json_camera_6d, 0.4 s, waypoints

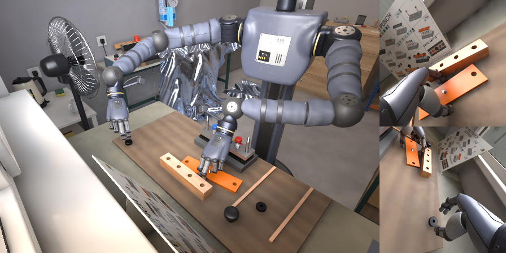R -248 24 896, 1 82 57, 25 55 -80, 37, tips 15 21 124, 24 73 125, 7 73 125, -10 41 66, -21 39 59. L 68 147 779, 0 83 55, 56 -46 69, 65, tips 15 -7 124, 24 -87 125, 6 -86 125, -10 -41 66, -22 -39 60. Base. Camera 596, -1 -82 -57
{"right": {"position": [-0.248, 0.024, 0.896], "rotation": [0.967, -0.149, 0.206, 0.254, 0.547, -0.797], "gripper": 0.037, "thumb": [0.015, 0.021, 0.124], "index": [0.024, 0.073, 0.125], "middle": [0.007, 0.073, 0.125], "ring": [-0.010, 0.041, 0.066], "little": [-0.021, 0.039, 0.059]}, "left": {"position": [0.068, 0.147, 0.779], "rotation": [-0.826, -0.314, 0.469, 0.564, -0.457, 0.687], "gripper": 0.065, "thumb": [0.015, -0.007, 0.124], "index": [0.024, -0.087, 0.125], "middle": [0.006, -0.086, 0.125], "ring": [-0.010, -0.041, 0.066], "little": [-0.022, -0.039, 0.060]}, "base": [0.000, 0.000, 0.000]}

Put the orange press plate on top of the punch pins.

{"right": {"position": [-0.248, 0.024, 0.896], "rotation": [0.967, -0.149, 0.205, 0.254, 0.548, -0.797], "gripper": 0.037, "thumb": [0.015, 0.021, 0.124], "index": [0.023, 0.073, 0.125], "middle": [0.007, 0.073, 0.125], "ring": [-0.010, 0.041, 0.066], "little": [-0.021, 0.039, 0.060]}, "left": {"position": [0.068, 0.152, 0.782], "rotation": [-0.825, -0.314, 0.470, 0.565, -0.459, 0.686], "gripper": 0.063, "thumb": [0.015, -0.011, 0.124], "index": [0.024, -0.082, 0.125], "middle": [0.006, -0.083, 0.125], "ring": [-0.010, -0.041, 0.066], "little": [-0.021, -0.039, 0.060]}, "base": [0.000, 0.000, 0.000]}
